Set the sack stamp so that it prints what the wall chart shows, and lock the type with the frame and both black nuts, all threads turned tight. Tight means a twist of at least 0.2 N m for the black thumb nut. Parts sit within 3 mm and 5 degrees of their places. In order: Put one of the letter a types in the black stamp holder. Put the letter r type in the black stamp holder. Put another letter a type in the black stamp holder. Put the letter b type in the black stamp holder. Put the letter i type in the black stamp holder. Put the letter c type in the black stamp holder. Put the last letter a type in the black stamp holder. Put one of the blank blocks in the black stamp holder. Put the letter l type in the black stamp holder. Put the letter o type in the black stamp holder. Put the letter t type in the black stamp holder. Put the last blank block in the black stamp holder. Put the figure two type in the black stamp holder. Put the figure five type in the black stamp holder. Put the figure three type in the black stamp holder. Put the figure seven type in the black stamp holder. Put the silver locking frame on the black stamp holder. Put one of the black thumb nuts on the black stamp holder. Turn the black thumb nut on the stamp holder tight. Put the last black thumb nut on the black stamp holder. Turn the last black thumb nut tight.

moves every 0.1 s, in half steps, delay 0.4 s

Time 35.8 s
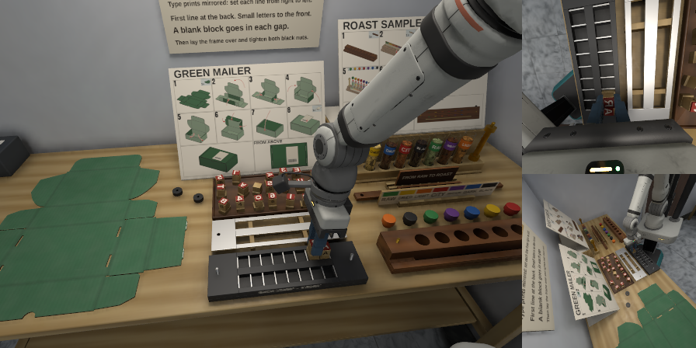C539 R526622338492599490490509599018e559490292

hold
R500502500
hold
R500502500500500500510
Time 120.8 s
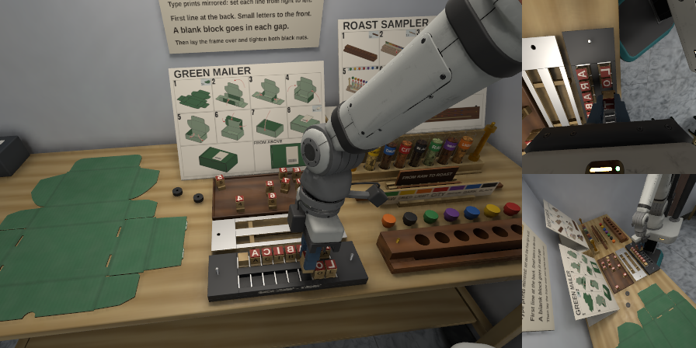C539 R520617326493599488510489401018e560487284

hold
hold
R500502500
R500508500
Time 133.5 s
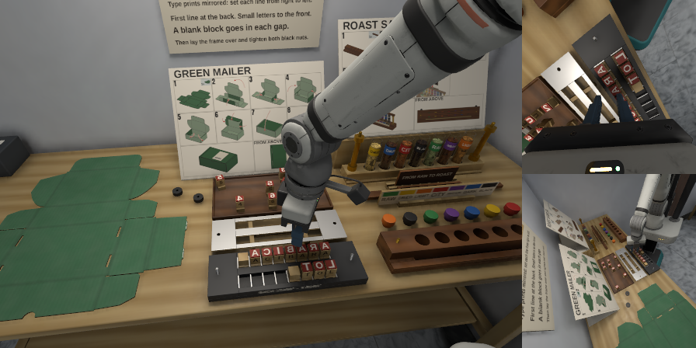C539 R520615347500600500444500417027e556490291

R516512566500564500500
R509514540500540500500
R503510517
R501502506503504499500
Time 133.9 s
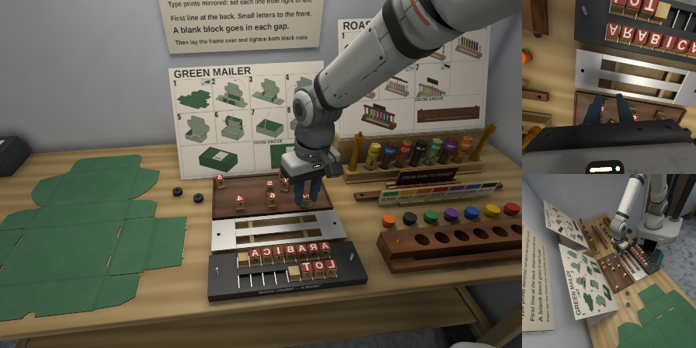C539 R526616370500600500402500478027e556496305

hold
hold
R498500499500500500500
hold
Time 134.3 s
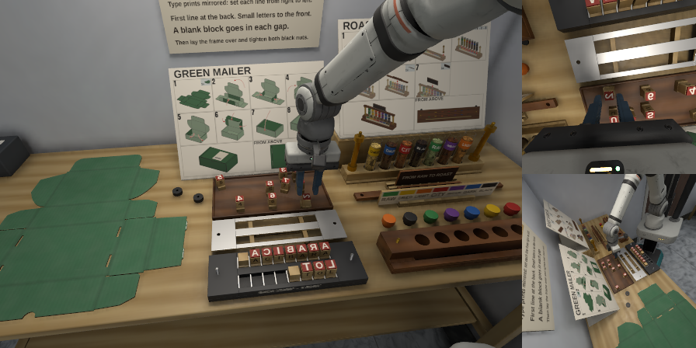C539 R527618376500600500400500496027e555499310

hold
hold
R500520500
R500540500
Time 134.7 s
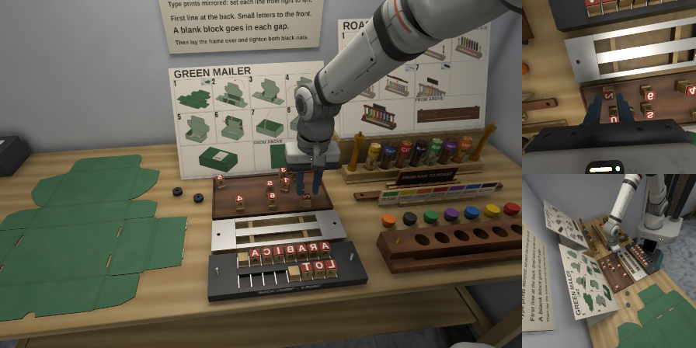C539 R527618376500600500400500496027e555498310

R502542501
R502528501
R501512498
hold
hold
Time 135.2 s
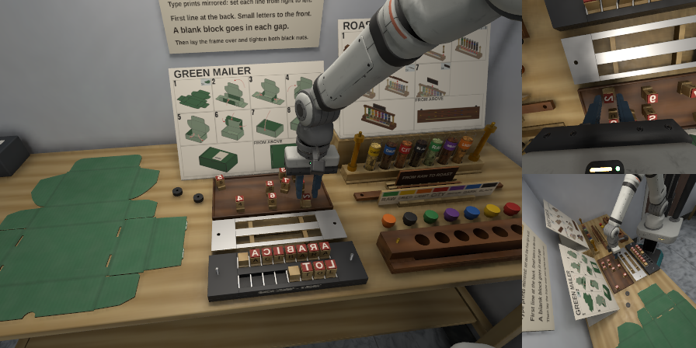C539 R527623376500600500400500496027e554501313

R500500500500500500473
hold
hold
hold
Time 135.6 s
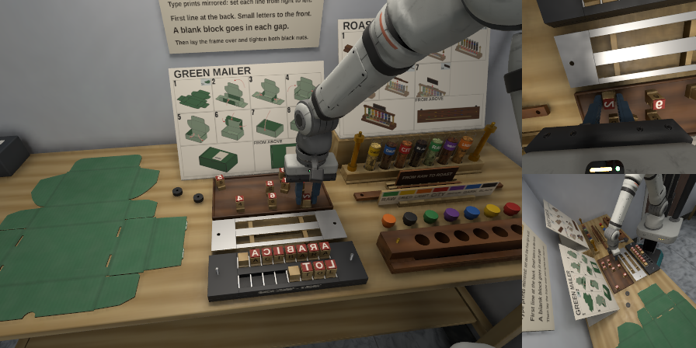C539 R527626376500600500400500496027e554501314

hold
hold
hold
hold
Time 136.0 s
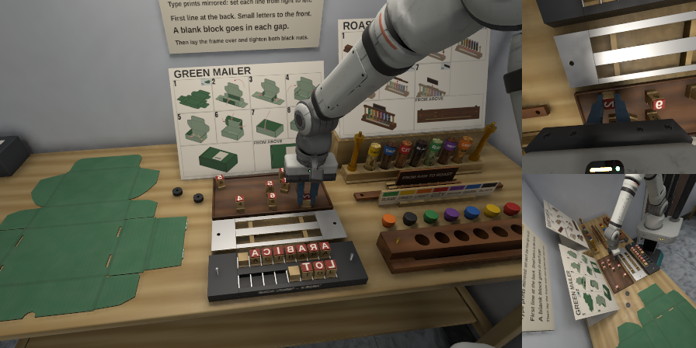C539 R527626376500600500400500496018e554502314

R500484500
R500468500
R499446497
R500436493500496500500
R492446476499478502500
R482468454496456502500
R471488425495428504500
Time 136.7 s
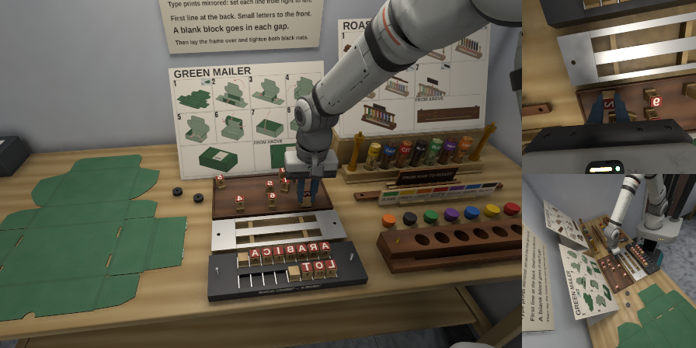C539 R527622375500600500400500496018e555499310

R463496398494406506500
R458498380494392508500
R456500376494388513500
R456502376496388514500
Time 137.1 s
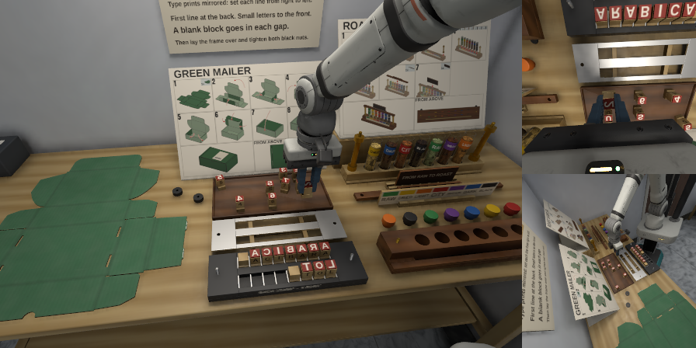C539 R524612369499600499403499474018e556494302

R458500383496392514500
R467500403497410512500
R475506430498434511500
R485520461498462506500
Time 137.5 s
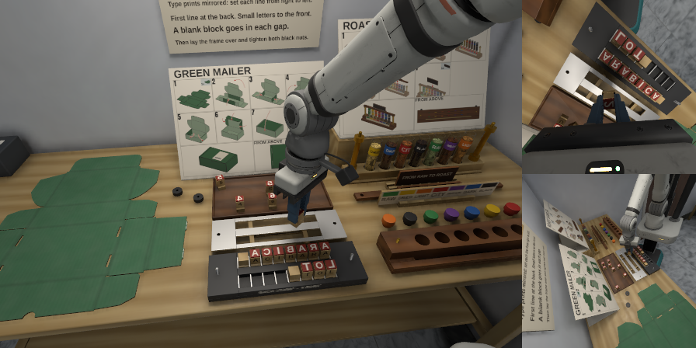C539 R515612344495600493450492414018e557489289

R492534483499484504500
R498534496499496502500
R500524500
R500510500
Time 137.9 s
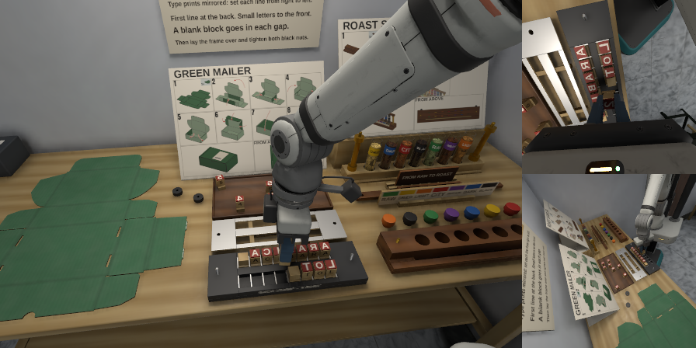C539 R509613326493599489507489401018e556488283

hold
hold
hold
hold
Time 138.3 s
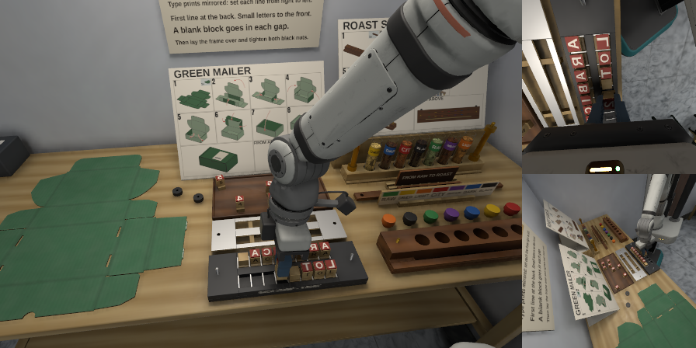C539 R508619325492599488510489401018e553489286

R502502501
R502508501
R502510501
R500508500
R502506501
R502504504
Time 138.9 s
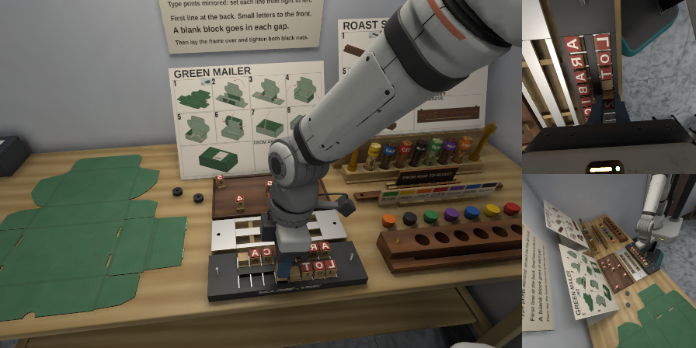C539 R509620325492599488510489401018e553489287

R504504505503500499500
R502506501507500497500
R500508500511500495500
R500510500510500492500
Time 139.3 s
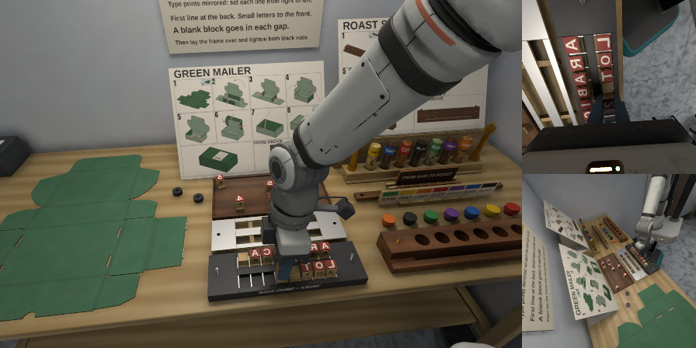C539 R509621325492599488510489401018e552490288

R501510498511500491500
R501512498513500492500
R500508500512500493500
R500504500
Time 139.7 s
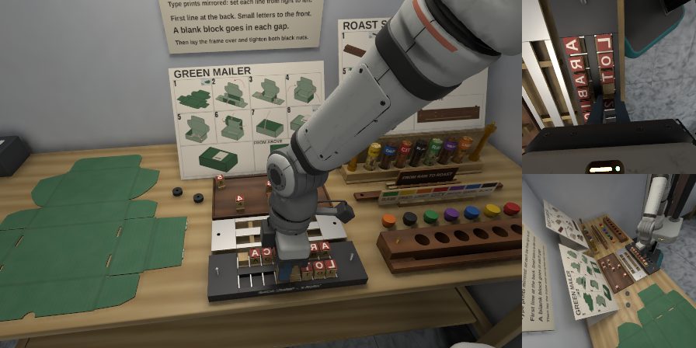C539 R509622325495600493510494401018e551490287

hold
hold
R500502500500500500510
R500502500500500500509
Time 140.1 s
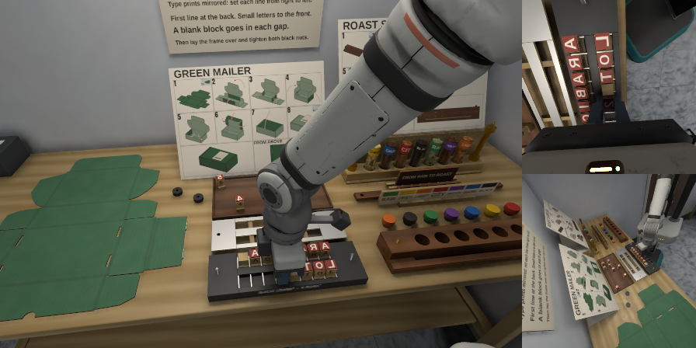C539 R509624325500600501510501401018e549490286

hold
hold
hold
hold
R500492500
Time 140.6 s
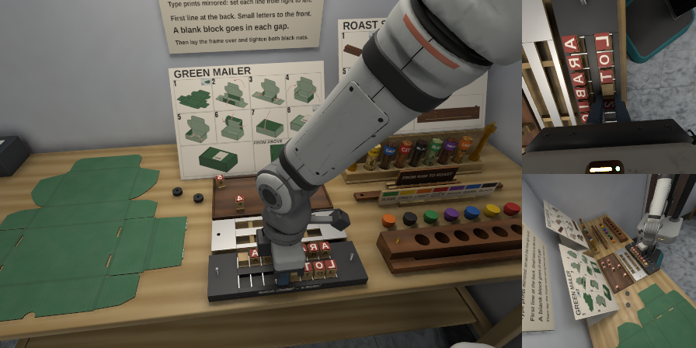C539 R509624325500600500510500401027e549490286

R500480500
R499466502
R497458508
R489462524500498500500
R475478548500494500500
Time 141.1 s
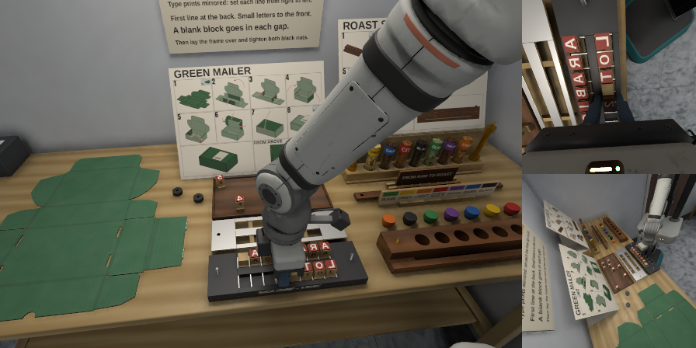C539 R509623325500600500510500401027e550490285

R460494574500492500500
R450500596500490500500
R444500609500488500500
R440500614500486500500
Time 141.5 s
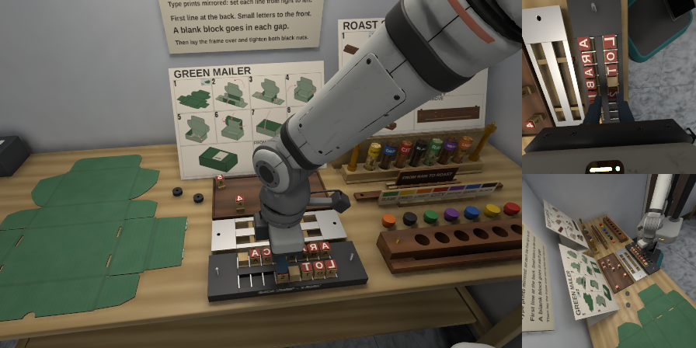C539 R506615330499600501512501401027e552489284

R437500615500484500500
R440498614502482501500
R440498614502482501500
R440500614502484501500
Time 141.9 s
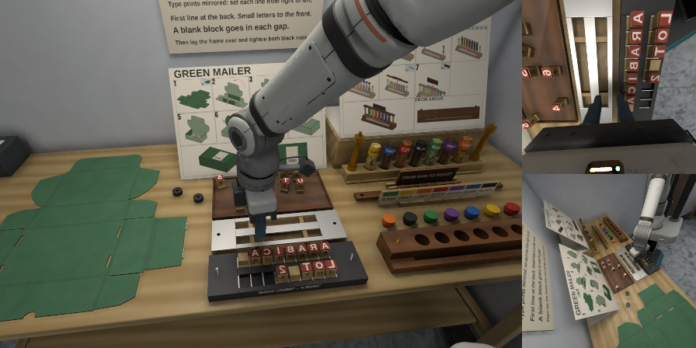C539 R495615352500600500521500402027e543497298

R442502611502488501500
R447504600502490501500
R458508580502492501500
R470514555
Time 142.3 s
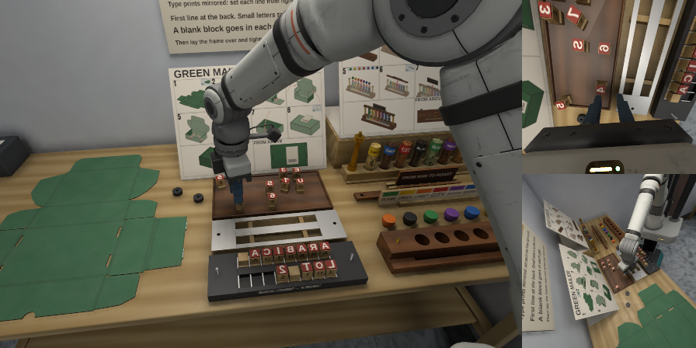C539 R482615376500600500533500405027e533510313

R484512530502498501500
R492506512
hold
R500500500
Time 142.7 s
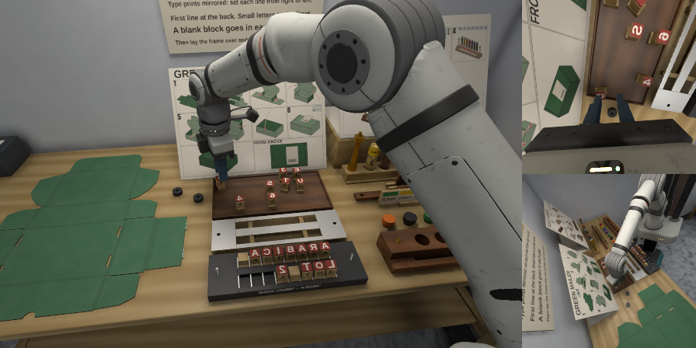C539 R473617393500600500538500407027e527524324

hold
hold
hold
R500520500
R500540500
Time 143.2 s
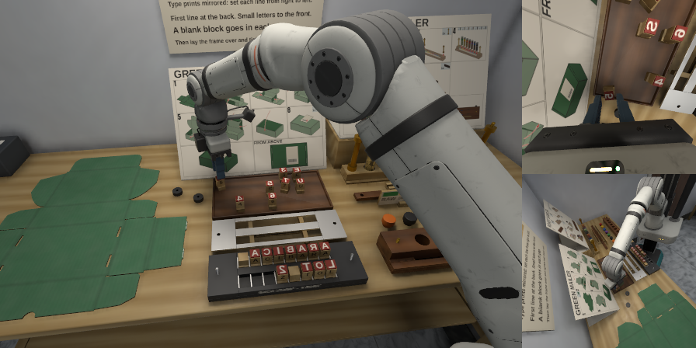C539 R472618394499600500538500408027e526526325

R500544500498498499500
R500528500
R501512498
hold
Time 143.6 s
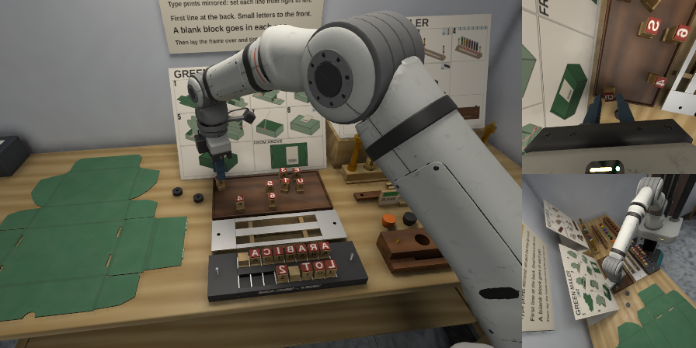C539 R472622394499600500538500408027e526527326

hold
R500500500500500500473
R500500500
hold
